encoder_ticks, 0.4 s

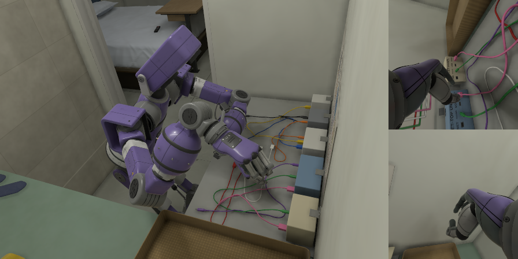R joints 114 51 -35 96 38 -97 45, 607 -368 448, 46 -6 -89, 78 -45 43, 10, tips 17 29 107, 18 65 108, 7 43 74, -10 41 66. L joints 95 15 -84 109 12 -78 18, 543 -82 107, 65 30 -70, -47 88 -7, 16, tips 15 -25 124, 15 -68 125, 6 -44 74, -10 -40 66. Torso joints 399. Base. Camera 724 -865 1015, -39 68 -62, 91 38 -15
3345,2632,1652,3136,2480,949,2560,10,17,29,107,18,65,108,7,43,74,-10,41,66,3134,2217,1093,3291,2186,1155,2253,16,15,-25,124,15,-68,125,6,-44,74,-10,-40,66,399,0,0,2048

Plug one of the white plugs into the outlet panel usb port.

3346,2632,1651,3136,2479,948,2560,10,17,28,106,17,65,108,7,43,75,-10,41,65,3097,2323,1104,3439,2148,966,2348,16,15,-26,124,15,-69,125,6,-44,74,-10,-40,66,398,0,0,2048
